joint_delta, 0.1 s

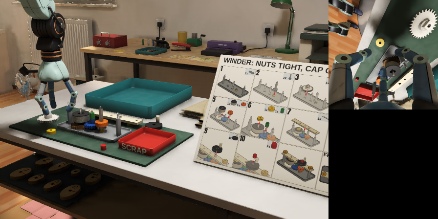R joints -11 29 113 -2 31 13, 428 90 90, -1 1 -100, 100 0 -1, 61, tips 0 -39 146, 33 19 147, -33 19 147. Torso joints 276. Base. Camera -369 -826 460, 80 52 -31, 54 -84 -1

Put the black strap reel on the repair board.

R532506438509557461505t500498500i502502500m498501500
